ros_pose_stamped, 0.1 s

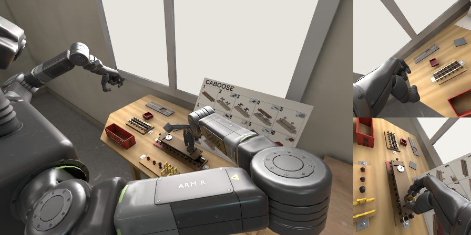R 461 -130 75, -1 -1 -100, 66 75 -1, 21, tips 15 28 125, 24 65 126, 6 64 125, -10 39 65, -21 39 59. L 449 326 198, 0 0 -100, -100 0 0, 23, tips 17 -20 106, 17 -74 107, 6 -44 74, -10 -40 66, -21 -39 59. Base. Camera 26 -451 586, 62 55 -56, 65 -76 -3
right_pose: {position: {x: 0.4609, y: -0.1297, z: 0.0755}, orientation: {x: -0.352, y: -0.936, z: 0.005, w: 0.002}}
right_gripper: {position: 0.0214}
right_thumb: {thumb_x: 0.0147, thumb_y: 0.0284, thumb_z: 0.1246}
right_index: {index_x: 0.0242, index_y: 0.0650, index_z: 0.1258}
right_middle: {middle_x: 0.0061, middle_y: 0.0645, middle_z: 0.1253}
right_ring: {ring_x: -0.0096, ring_y: 0.0391, ring_z: 0.0647}
right_little: {little_x: -0.0214, little_y: 0.0393, little_z: 0.0593}
left_pose: {position: {x: 0.4489, y: 0.3259, z: 0.1977}, orientation: {x: 0.707, y: -0.707, z: 0.002, w: 0.001}}
left_gripper: {position: 0.0234}
left_thumb: {thumb_x: 0.0167, thumb_y: -0.0204, thumb_z: 0.1065}
left_index: {index_x: 0.0166, index_y: -0.0737, index_z: 0.1073}
left_middle: {middle_x: 0.0064, middle_y: -0.0438, middle_z: 0.0741}
left_ring: {ring_x: -0.0097, ring_y: -0.0402, ring_z: 0.0663}
left_little: {little_x: -0.0212, little_y: -0.0390, little_z: 0.0594}
base: {forward: 0.0000, left: 0.0000, turn_left: 0.000}

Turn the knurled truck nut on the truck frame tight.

right_pose: {position: {x: 0.4617, y: -0.1294, z: 0.0756}, orientation: {x: -0.203, y: -0.979, z: 0.002, w: -0.001}}
right_gripper: {position: 0.0215}
right_thumb: {thumb_x: 0.0148, thumb_y: 0.0279, thumb_z: 0.1247}
right_middle: {middle_x: 0.0060, middle_y: 0.0645, middle_z: 0.1253}
right_ring: {ring_x: -0.0097, ring_y: 0.0403, ring_z: 0.0660}
right_little: {little_x: -0.0207, little_y: 0.0396, little_z: 0.0585}
left_pose: {position: {x: 0.4491, y: 0.3258, z: 0.1977}, orientation: {x: 0.707, y: -0.707, z: 0.001, w: 0.001}}
left_gripper: {position: 0.0236}
left_thumb: {thumb_x: 0.0162, thumb_y: -0.0198, thumb_z: 0.1066}
left_index: {index_x: 0.0166, index_y: -0.0738, index_z: 0.1073}
left_middle: {middle_x: 0.0064, middle_y: -0.0437, middle_z: 0.0737}
left_ring: {ring_x: -0.0098, ring_y: -0.0405, ring_z: 0.0657}
left_little: {little_x: -0.0210, little_y: -0.0390, little_z: 0.0594}
base: {forward: 0.0000, left: -0.0002, turn_left: 0.000}
